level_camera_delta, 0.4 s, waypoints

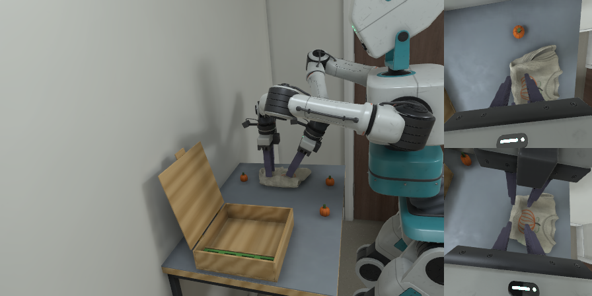R 194 544 1134, -46 86 21, 36 -3 93, 35. L 117 548 1165, -1 100 4, 36 -4 93, 37. Base. Camera 609, -5 34 94, 99 14 0

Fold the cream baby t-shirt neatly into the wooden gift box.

R511485505498500501503 L504484507499500505500 B500500500
